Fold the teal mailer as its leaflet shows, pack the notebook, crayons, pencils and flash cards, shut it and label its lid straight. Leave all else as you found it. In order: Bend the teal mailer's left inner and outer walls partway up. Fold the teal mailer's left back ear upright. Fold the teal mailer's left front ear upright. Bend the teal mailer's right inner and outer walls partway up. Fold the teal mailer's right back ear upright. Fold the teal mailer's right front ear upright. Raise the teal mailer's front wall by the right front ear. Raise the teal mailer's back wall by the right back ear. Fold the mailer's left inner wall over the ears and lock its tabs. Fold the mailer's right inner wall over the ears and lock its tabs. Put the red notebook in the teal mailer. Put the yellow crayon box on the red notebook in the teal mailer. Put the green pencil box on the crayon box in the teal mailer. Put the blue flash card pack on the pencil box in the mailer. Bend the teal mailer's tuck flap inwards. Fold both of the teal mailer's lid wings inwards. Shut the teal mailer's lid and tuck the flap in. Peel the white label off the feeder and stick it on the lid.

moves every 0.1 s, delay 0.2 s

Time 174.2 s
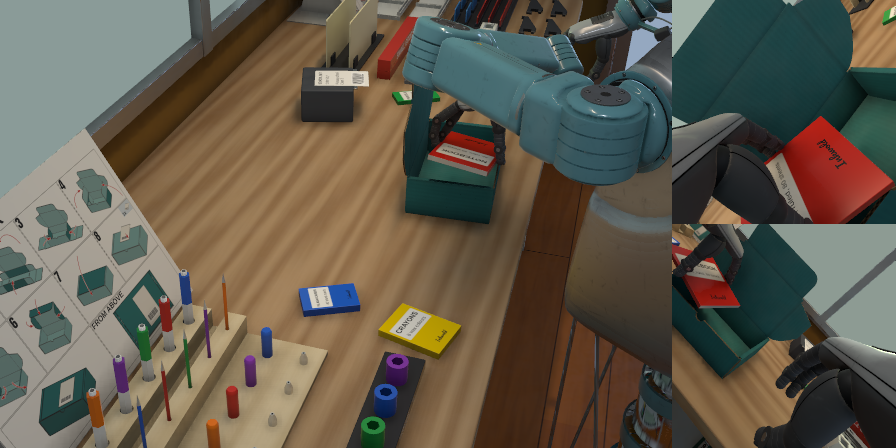C533 R615678651479598503403479510047t515516624i521578625m504578626e706614613 L559689600487599496592511462096t515512623i521397625m504397625e537622543

L499507525503493495500e519518506
L498503512502497498500t499480504i500510503e509510502
Le501504500
L499500500
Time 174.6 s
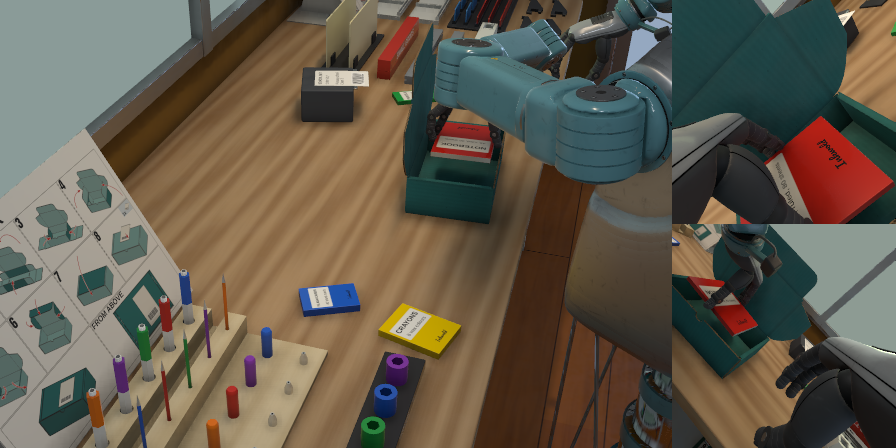C533 R615678651479598503403479510047t515516624i521578625m504578626e706614613 L560692615497600499597503475096t515512623i521397625m504397625e548631547

hold
L500501500
L499505500
L497512501e501512498
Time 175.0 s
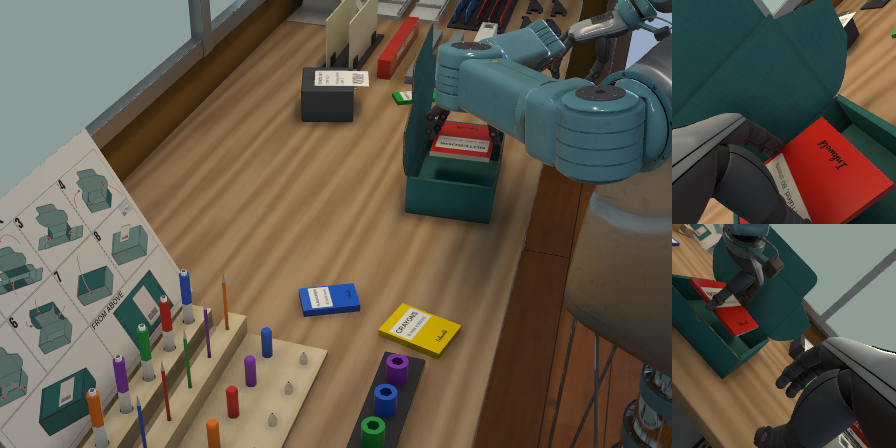C533 R615678651479598503403479510047t515516624i521578625m504578626e706614613 L560692615497600501597503475096t515512623i521397625m504397625e548632547

L496521501e503519497
L497527500e505521496
L498530500e508523496
L499530500
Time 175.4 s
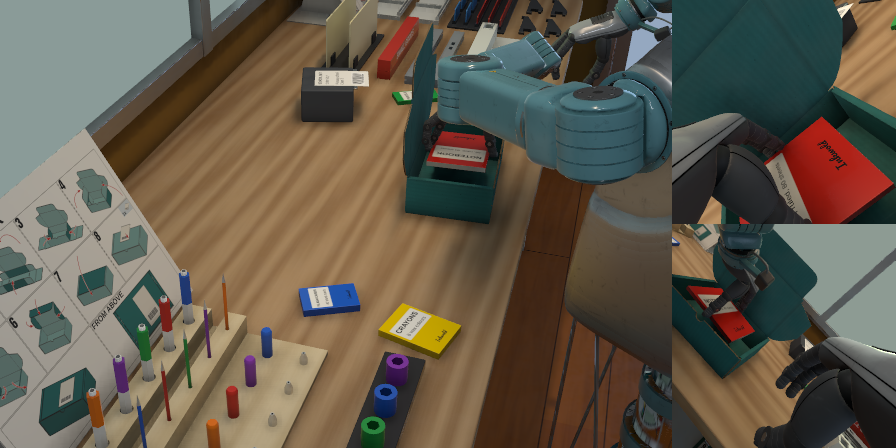C533 R615678651479598503403479510047t515516624i521578625m504578626e706615613 L558699615497600500597503475096t514512623i521397625m504397625e549637546

L499527500
L500522500
L501516500
L500510500
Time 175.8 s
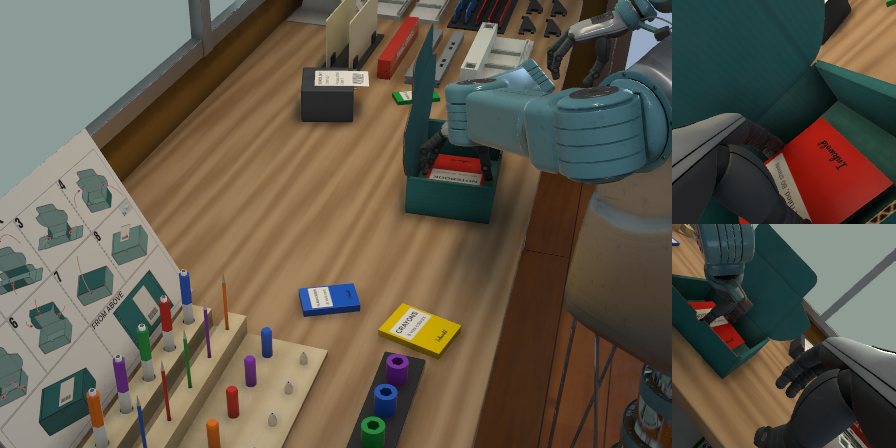C533 R615678651479598503403479510047t515516624i521578625m504578626e706614613 L558711615497600500597503475096t514512623i521397625m504397625e552645545

L499505500
hold
hold
Lt500488503i500505501m500505500
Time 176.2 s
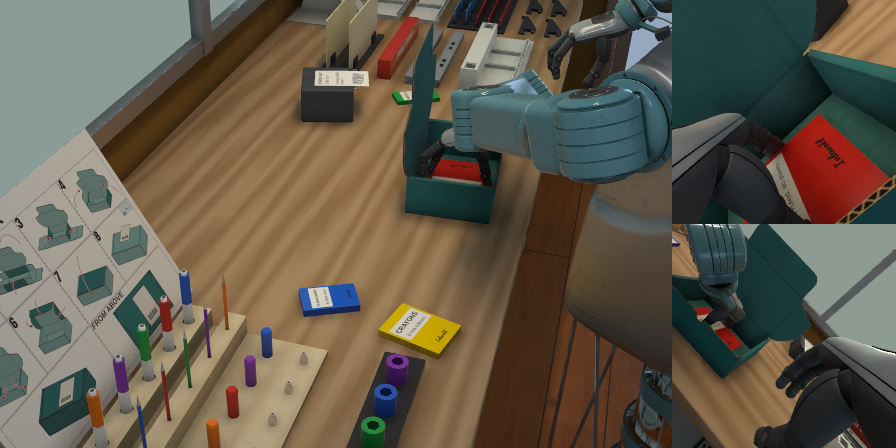C533 R615678651479598503403479510047t515516624i521578625m504578626e706614613 L558714615497600501597504475096t514513623i521397625m504397626e554647544

Lt500498501i500501500m500501500
Lt500501500i500499500m500499500
Lt500501499i500498499m500498500
Lt500501499i500497499m500497500
Lt500501499i500496498m500496499
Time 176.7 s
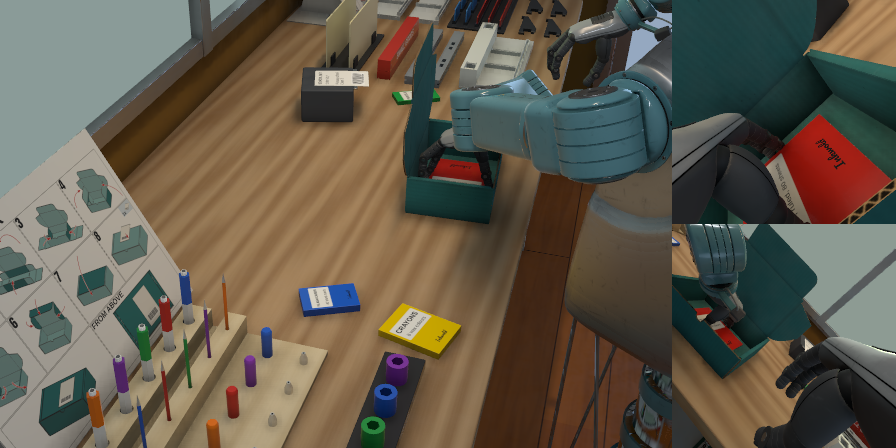C533 R615678651479598503403479510047t515516624i521578625m504578626e706614613 L558715615496600501597504475096t514516622i521397625m504397625e554647544

Lt500503499i500495498m500495499
Lt500503498i500495498
Lt500504497i500495497m500496499
Lt500505496i500496498m500495499
Lt500507495i500498499
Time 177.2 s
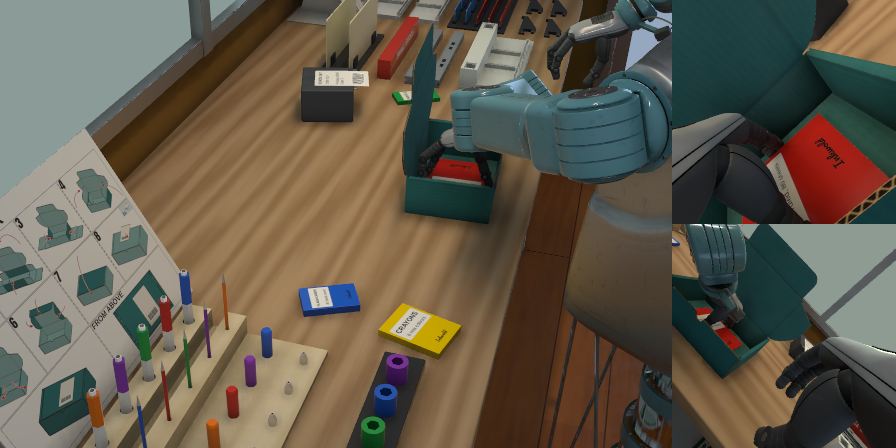C533 R615678651479598503403479510047t515516624i521578625m504578626e706614613 L558715615497600501597504475096t514516621i521394624m504394625e554648544

Lt500509495m500495499
Lt501510494m500494499
Lt501509495
Lt501508495i501496498
Lm500493498
Lt502507496i501495497m499492498
Lt502506496i500495496
Li500495496m499492498
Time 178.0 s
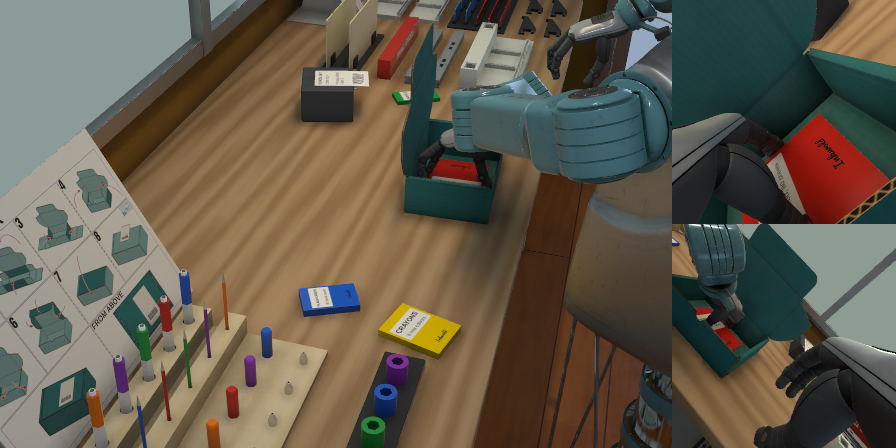C533 R615678651479598503403479510047t515516624i521578625m504578626e706614613 L558715615496600501597504475096t514516619i521395624m504394625e554648544

L500501500i500498499
Lt501511497i500502501m500498499
Lt501516491i500506503m500501500
Lt501515491
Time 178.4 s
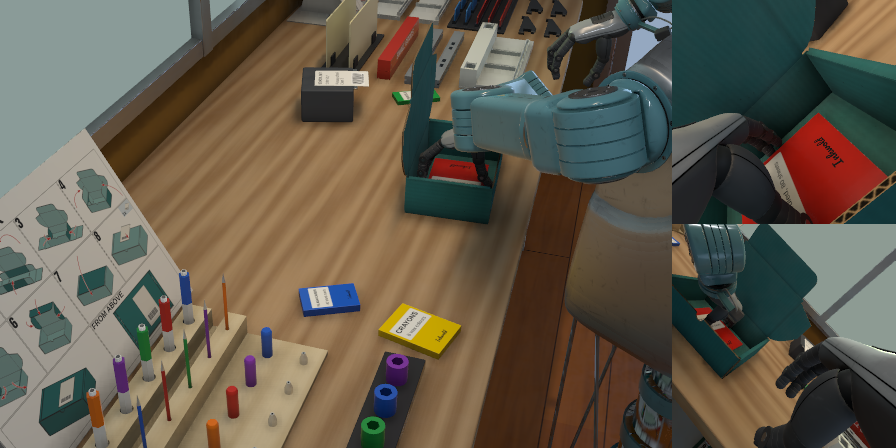C533 R615678651479598503403479510047t515516624i521578625m504578626e706614613 L558715615496600501597504475096t514515619i521390621m504393625e554648544

Lt500508497i500511503m500512501
Lt501497501i500515502m500511500
L502500500
L502497500t500490504i500511500m500511500
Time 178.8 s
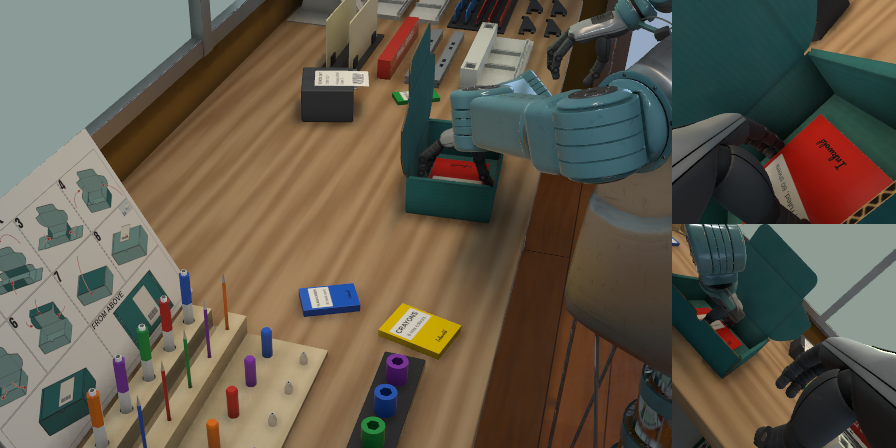C533 R615678651479598503403479510047t515516624i521578625m504578626e706614613 L557715615496600501597504475096t515520618i521397625m504399625e554647544

L501493500t500488505i500510500
L500491500t500487506m500508500
L500493500t500498502i500502500m500503500
L500495500i500498500m500499500
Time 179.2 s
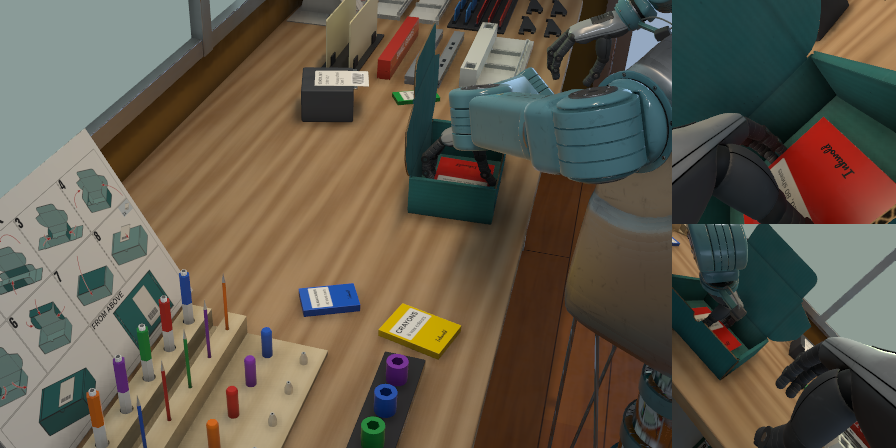C533 R615678651479598503403479510047t515516624i521578625m504578626e706614613 L558713615497600501597503475093t515517619i521409625m504409625e554647544

Lt500496501i500488500m500488500
Lt500498501i500483499m500483500
Lt500503499i500483497m500481498
Li500489496m500489498
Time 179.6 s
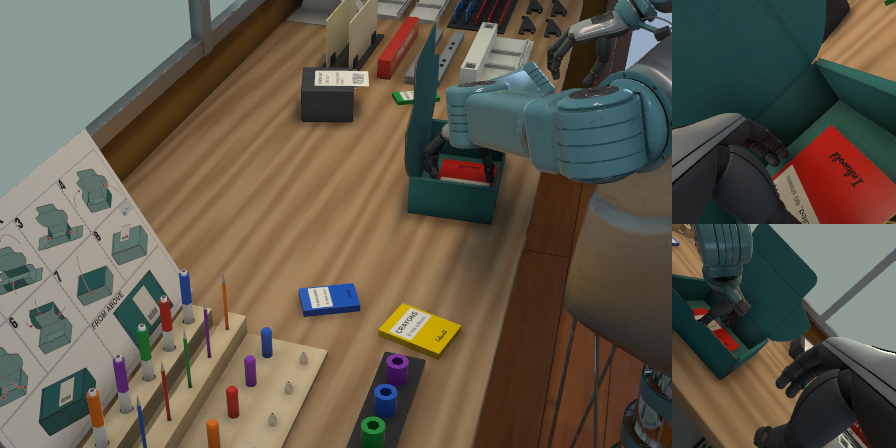C533 R615678651479598503403479510047t515516624i521578625m504578626e706614613 L558711615497600501597503475089t515513622i521409626m504409625e553646544

Lm500491498
Li500497499m500494498
Lm500494498
Lt500499500i500499500m500498500
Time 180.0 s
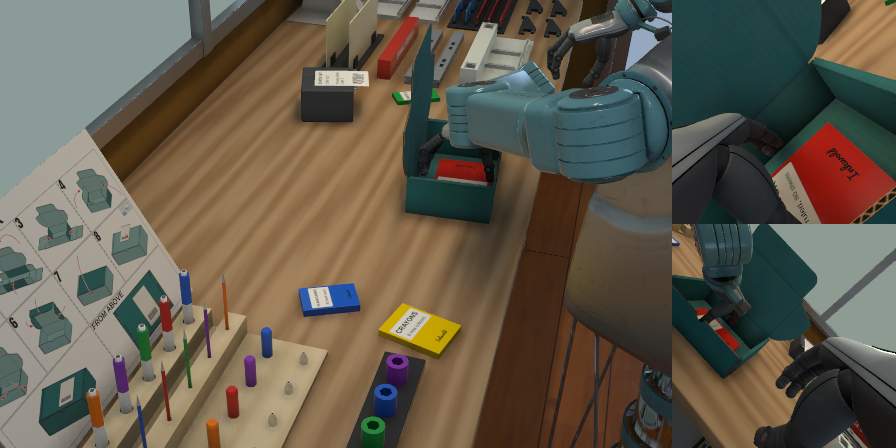C533 R615678651479598503403479510047t515516624i521578625m504578626e706614613 L558711615497600501597503475096t515515622i521392622m504392624e553646544

Lt500494503i500505503m500506502
L499499500t500491502i500510503m500512502
L499498500t500497501i500503501m500502500
L500496500t500491503i500506502m500502501
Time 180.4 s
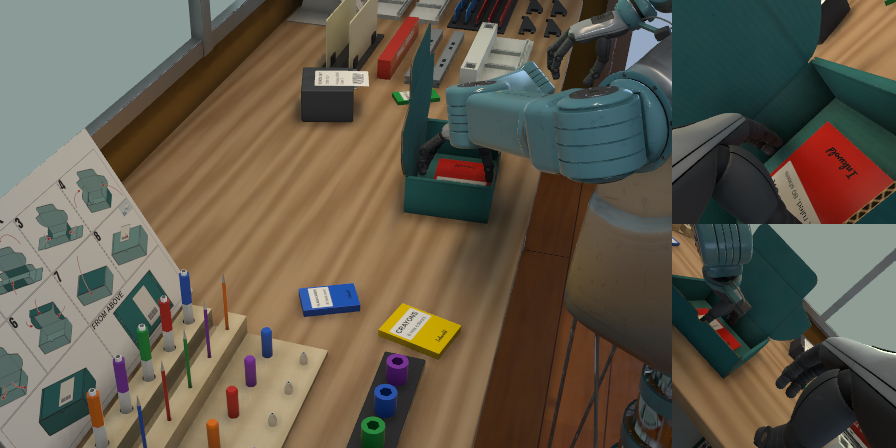C533 R615678651479598503403479510047t515516624i521578625m504578626e706614613 L558711615497600501597503475096t515512623i521392623m504392624e553646544

L501492500t500504500i500504501m500504501
L501488500t500498501m500506501
L500480500t500499500m500505500
L501471500t500492502i500503501m499500500
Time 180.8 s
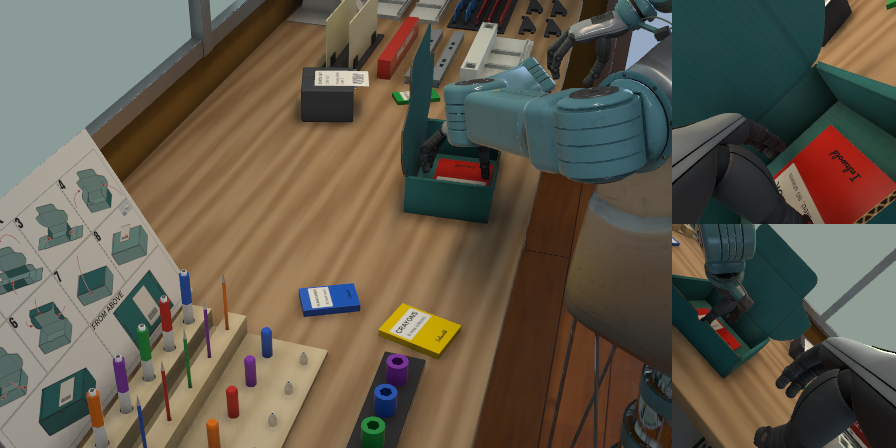C533 R615678651479598503403479510047t515516624i521578625m504578626e706614613 L558708615497600501597503475093t515507624i521400626m504399626e552645544

L502468500t500501500i500499500m500500499
L503471500t501500500i500501500m500501500
L502479500t500494501i500505501m500504500
L501489500t500484502i500510501m500506500
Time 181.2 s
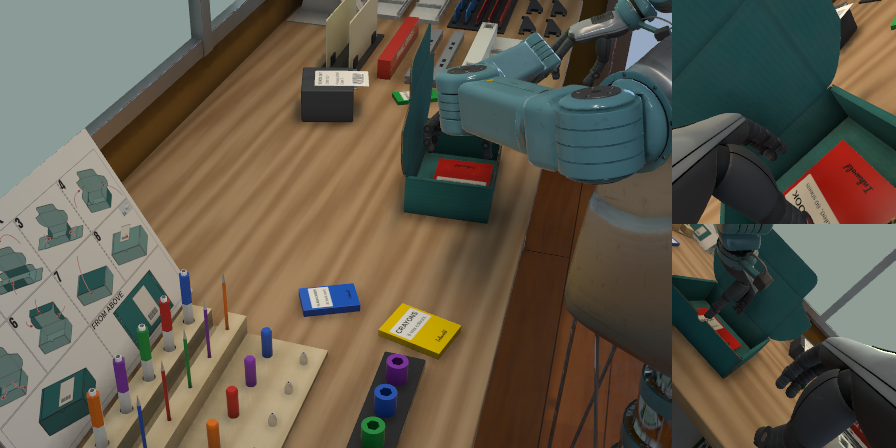C533 R615678651479598503403479510047t515516624i521578625m504578626e706614613 L559696615497600501597503475088t515504625i521402626m504401625e549640545

Lt500503499i500498499m500499500
Lt500507498
Lt500509498
Lm500499500
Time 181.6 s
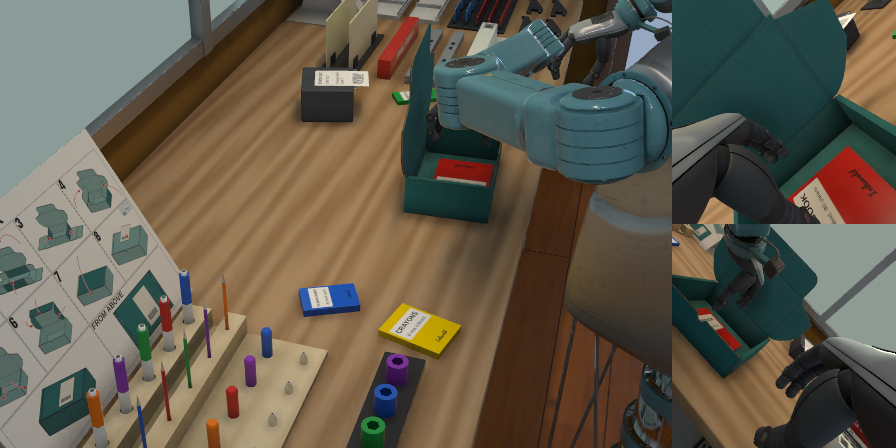C533 R615678651479598503403479510047t515516624i521578625m504578626e706614613 L559692615497600501597503475079t515499626i521406626m504404625e548638545

hold
R506500500499499499500 L499500494500501500500
R514501500499498498500 L497500486498504501500
R526502500500496497500 L493501473496509502500
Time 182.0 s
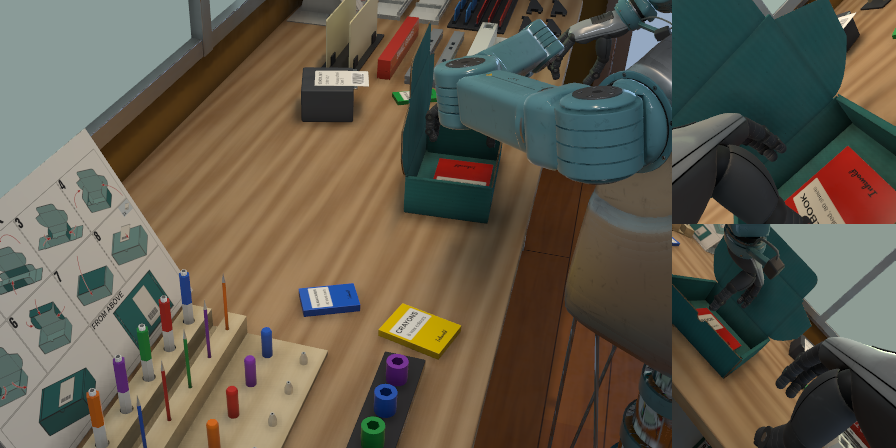C533 R615678651479598502403479510047t515516624i521578625m504578626e706614613 L559692615497600501597503475088t515505625i521402625m504402625e548638546

R537503500500495496500 L490501460495513502500
R533502500500495496500 L490501458495513502500
R520501500 L492501464495511501500e471498480
R511501501500498498500 L493501470495509501500e477496483
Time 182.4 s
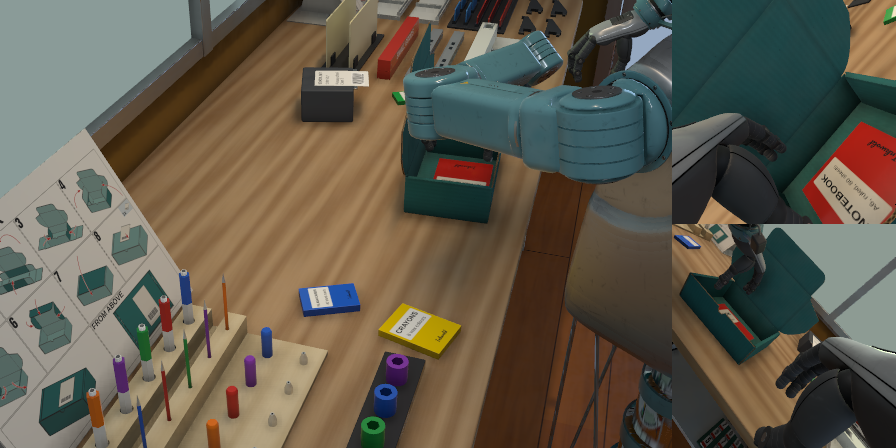C533 R628679651484599501401484505047t515516624i521578625m504578626e712616610 L556692602494600496592504461088t515505625i521402625m504402625e537639539

R509501501 L493501473496509501500
R506500500 L493501473496509501500
L493500473496508501500e482493485
R500500500 L493500473496508502500e483486487
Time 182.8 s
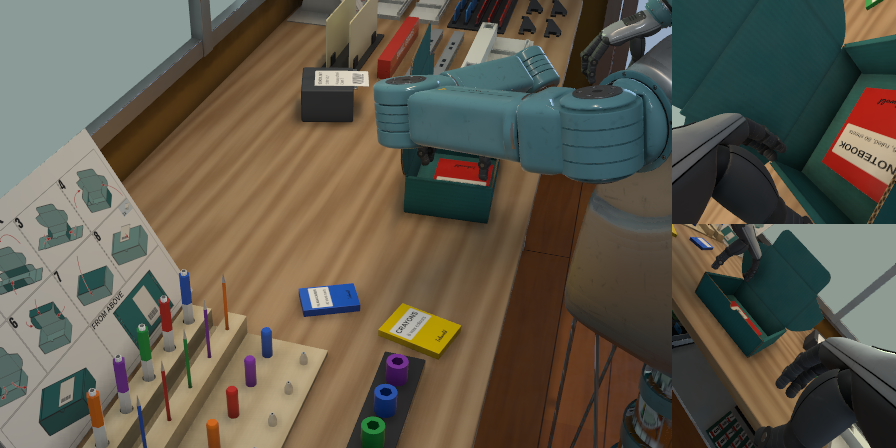C533 R633679651486599501401486502047t515516624i521578625m504578626e715616609 L553693589491599492585503448088t515505625i521402625m504402625e526638531

L493501472496509502500e483487485
L491501465495511502500e479491477
L487502456494514502500e475492468
L478504459497516503500e473491459
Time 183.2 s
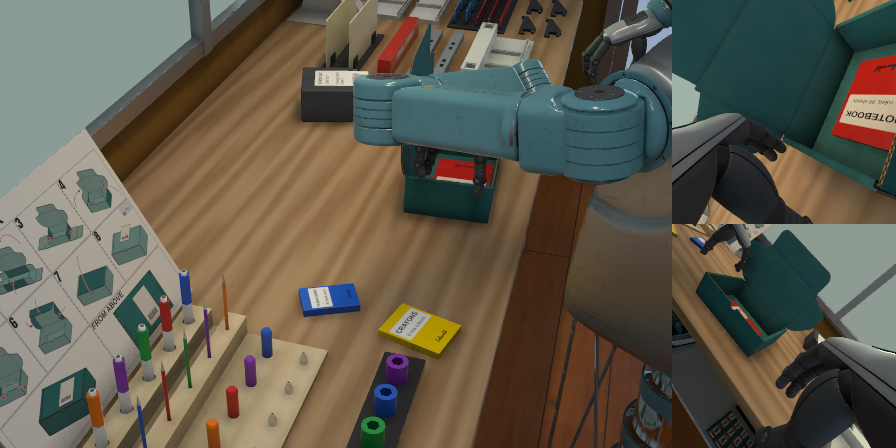C533 R633679651486599501401486502047t515516624i521578625m504578626e716617608 L549693576487598488578502437088t515505625i521402625m504402625e518634524

L469507471500515503500
L459510486505514504500
L451512498509513504500
L454511502509511504500
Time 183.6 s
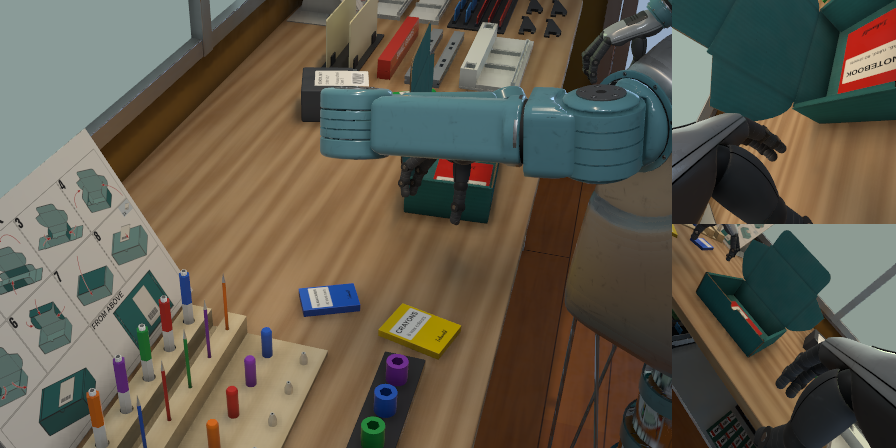C533 R633679651486599501401486502047t515516624i521578625m504578626e715616608 L538695561480597490561504421088t515505625i521402625m504402625e507631508

L464508503507508503500
L471507504506507502500
L472507503506506502500
L472507502506506502500
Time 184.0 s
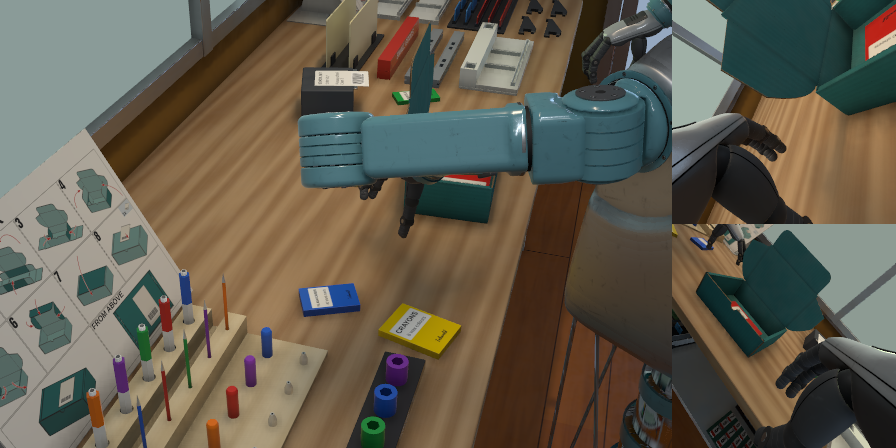C533 R633679651486599501401486502047t515516624i521578625m504578626e715616608 L520699563474597504548517414088t515505625i521402625m504402625e501630488

L472507502506506502500
L472507503506507502500
L472507503506507502500
L469503501506508501500
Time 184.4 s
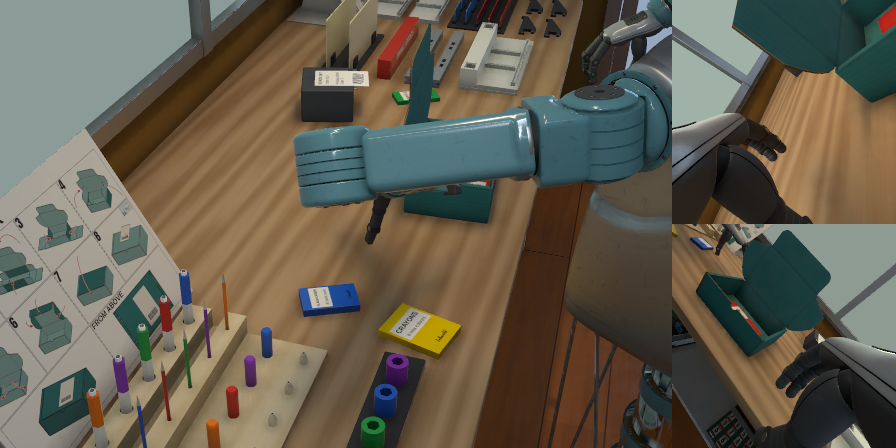C533 R633679651486599501401486502047t515516624i521578625m504578626e715616608 L508702564473595515539525412088t515505625i521402625m504402625e500630478

L465496499505510500500
L471484494501510496500
L483470488496509492500e500470478
L493463486494508491500e501465482
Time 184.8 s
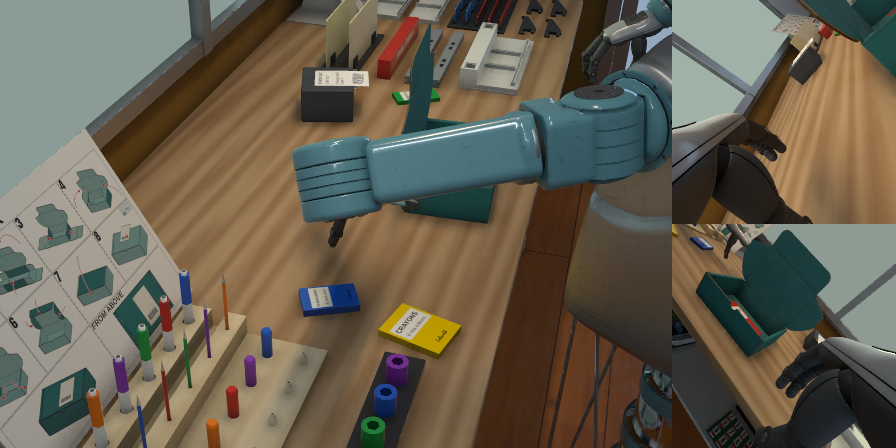C533 R633679651486599501401486502047t515516624i521578625m504578626e715616608 L495702564475593525527532409088t515505625i521402625m504402625e500630469

L497465488494507492500e502468486
L499469489494506492500
L499473490494505493500
L499477492495504494500e503489492
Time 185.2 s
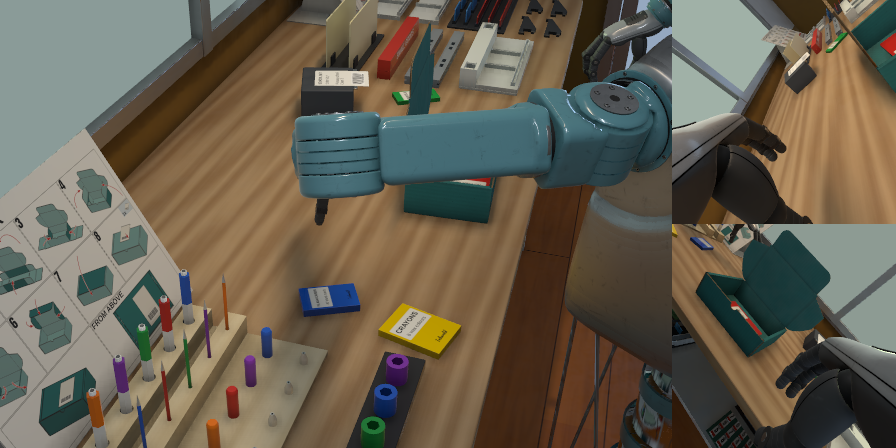C533 R633679651486599501401486502047t515516624i521578625m504578626e715616608 L492688559489597520520522404088t515505625i521402625m504402625e501617461

L500483494496503495500e502499493
Le501501497
hold
L501500500
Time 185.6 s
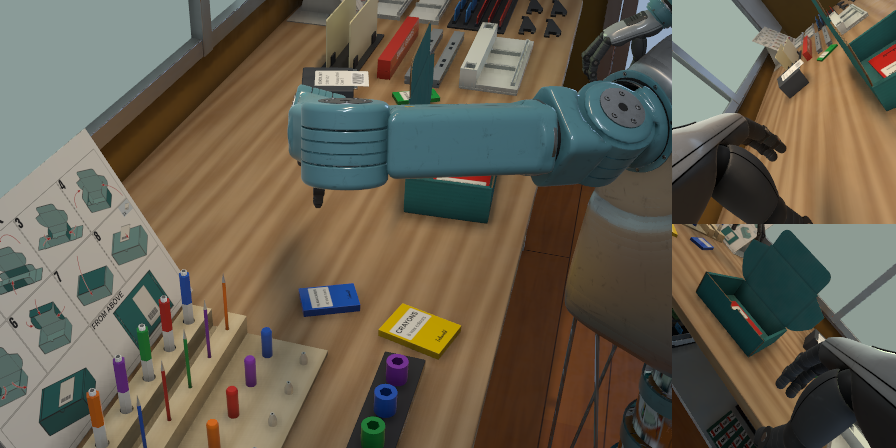C533 R633679651486599501401486502047t515516624i521578625m504578626e715616608 L492679556497599514516514402088t515505625i521402625m504402625e502611457

hold
L500500500 B500498502
B501493509
B502486521
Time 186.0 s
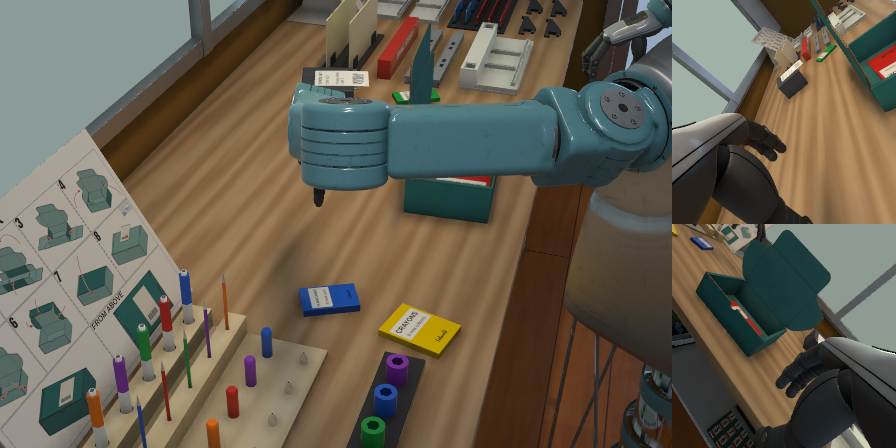C533 R633679651486599501401486502047t515516624i521578625m504578626e715616608 L492679555498599514516514402088t515505625i521402625m504402625e502611457

B504478534
B505470545
B506464554
B508458562
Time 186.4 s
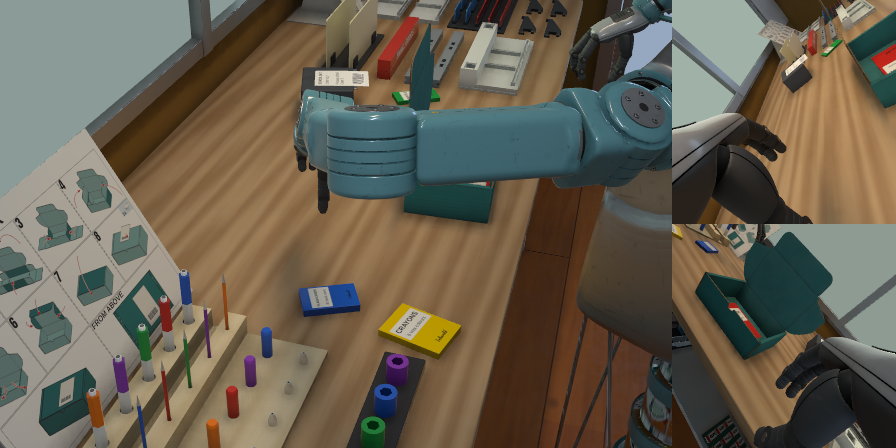C533 R626679656486599500401486494047t515516624i521578625m504578626e713616617 L493679549497599514524514404088t515505625i521402625m504402625e509611454

B509454569
B510452573
B510451575
B510451574
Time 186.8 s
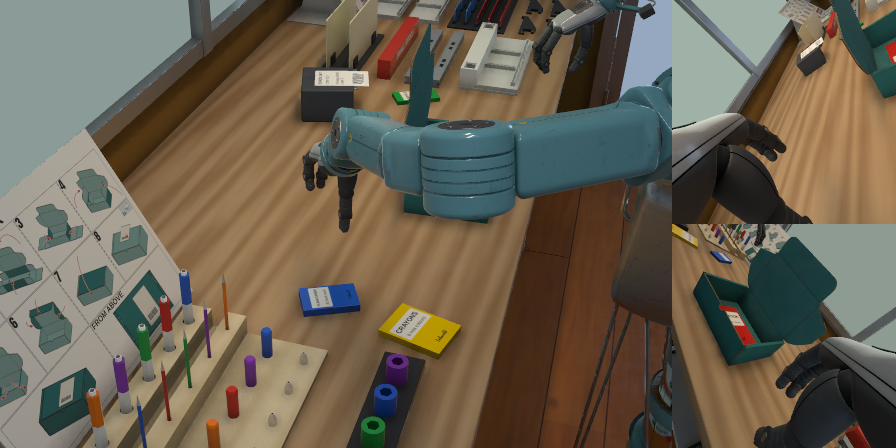C533 R609679666486599497404486475047t515516624i521578625m504578626e702616644 L500679535494599513542514410088t515505625i521402625m504402625e533611445

B509453572
B508456567
B508460561
B507465553
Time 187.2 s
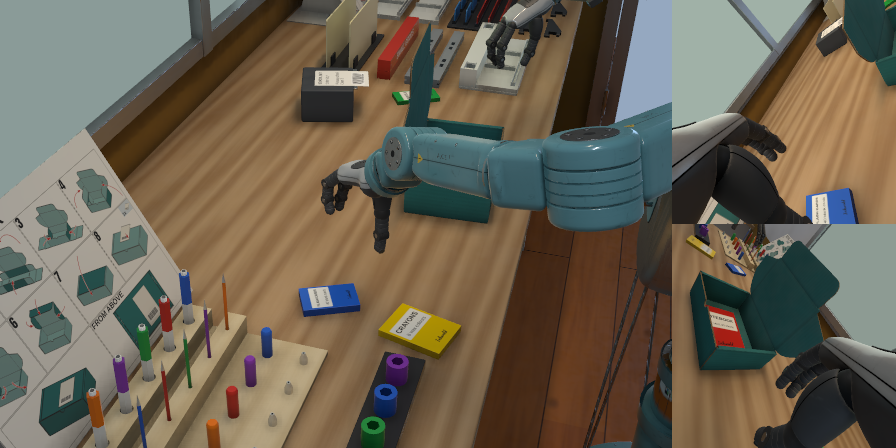C533 R587679672487599494413486454047t515516624i521578625m504578626e682616672 L510679521491599511561514422088t515505625i521402625m504402625e563611440

B505472543
B503479532
B502487520
hold
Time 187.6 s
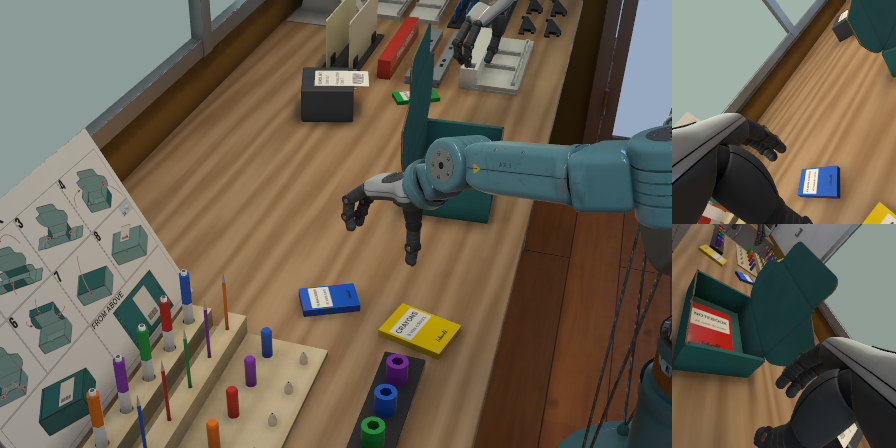C533 R571679674489599492421486441047t515516624i521578625m504578626e664616690 L518679513490599509573514433088t515505625i521402625m504402625e585611441

hold
hold
hold
hold
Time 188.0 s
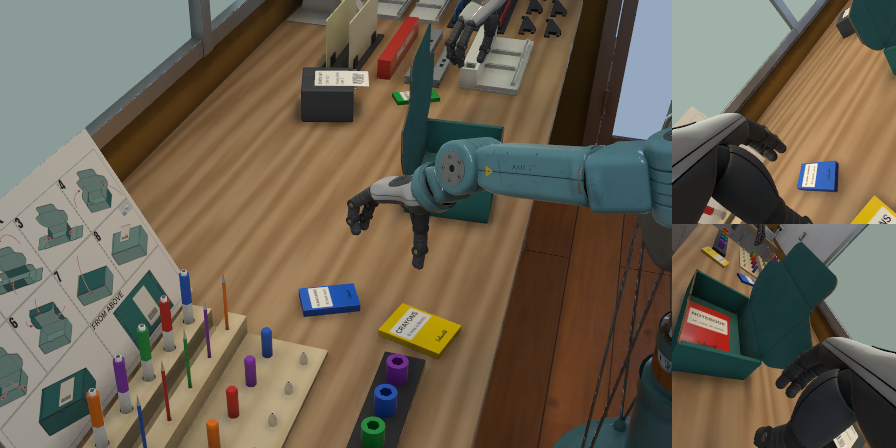C533 R569679674489599492422486439047t515516624i521578625m504578626e660616693 L519679511490599509574514434088t515505625i521402625m504402625e589611441

hold
hold
L503505501498498499500t500503500i500497500m500497500
L508510503496496497500t500508498i500492499m500491500
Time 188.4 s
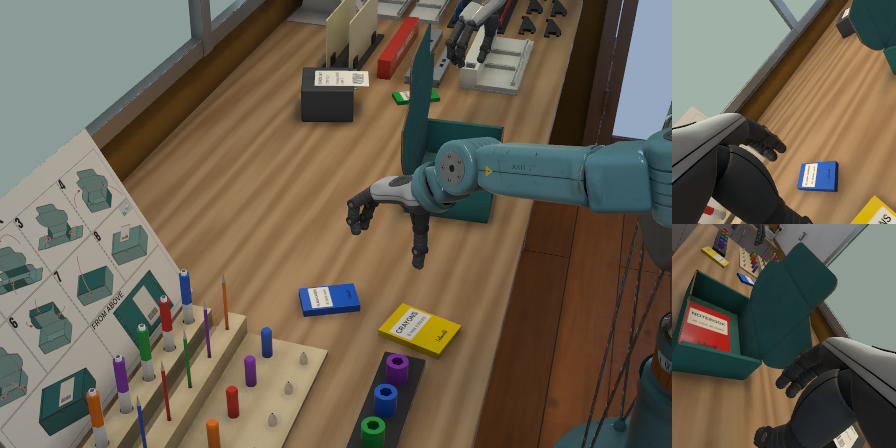C533 R569679674489599492422486439047t515516624i521578625m504578626e660616693 L520679511490599509574514434088t515505625i521402625m504402625e589611441

Re499500500 L513518504493494494500t500513495i500487495m500486496e493506504
Re500500499 L518524504491492493500t500513494i500488494m500486495e492511505
L523525496494490495500i500492495e502515497
L527522487498490497500t500505497i500494496e516518488
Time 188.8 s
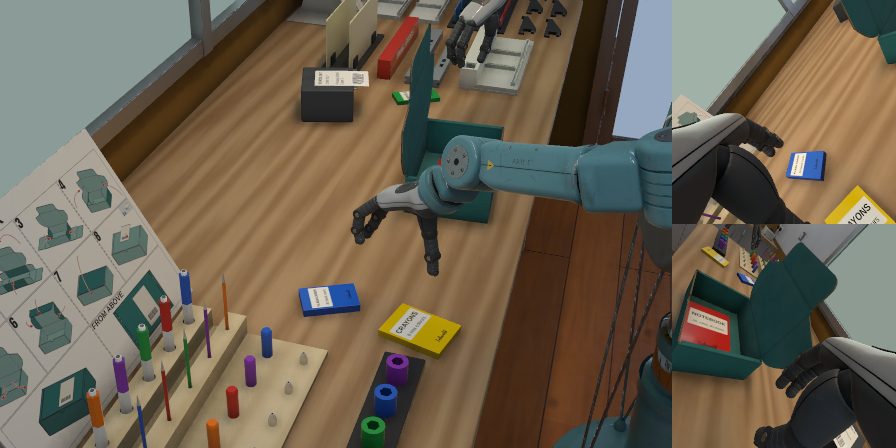C533 R569679674489599492422486439047t515516624i521578625m504578626e660616693 L524685512495600501579504439096t515514622i521392623m504391624e588612442

L527517478502492500500i500495497m500499499e529519480
L523510476505494502500i500496497
L515506485i500496497
L505502495i500496497
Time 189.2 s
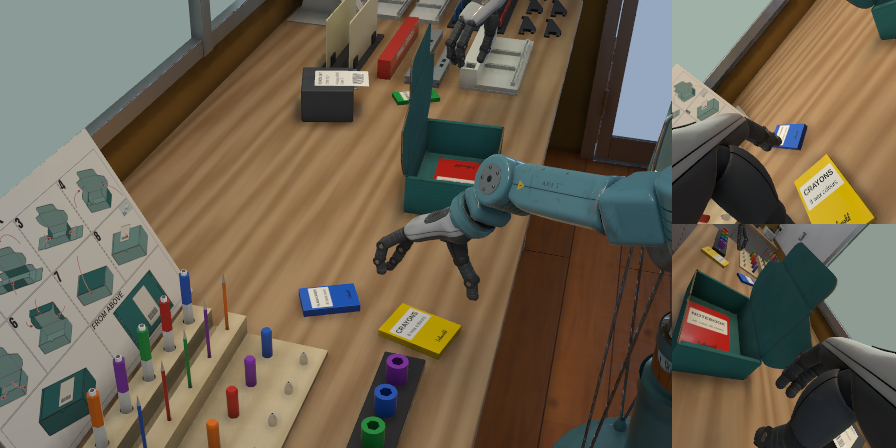C533 R569679674488599492422486439047t515516624i521578625m504578626e660617693 L535693505498600499586501450096t515521618i521389622m504384620e593619438

L500501500500500500500i500496497
Li500496497
Li501496497
Li501496497
